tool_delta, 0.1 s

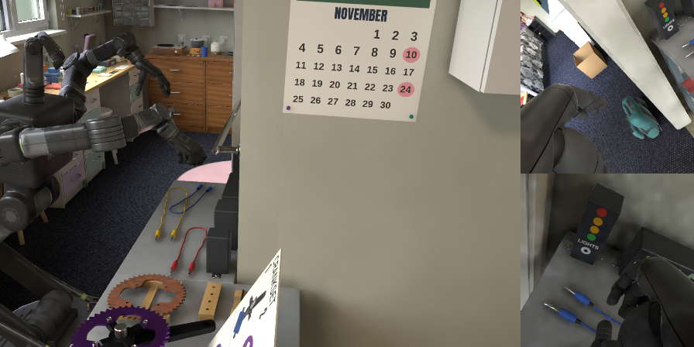R -221 633 1690, 4 97 23, 98 0 -20, 9, tips 17 30 106, 18 65 108, 6 43 74, -10 40 66, -21 39 60. L -416 448 1998, 0 100 0, -100 0 8, 96, tips 15 12 123, 21 -106 124, 4 -106 125, -13 -107 122, -28 -104 102. Base. Camera 1578, 1 36 93, 100 -4 0

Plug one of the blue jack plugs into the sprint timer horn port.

R499516551499506504499t500500498i501493497m500500499r500500498l500500499 L500500500500500500500
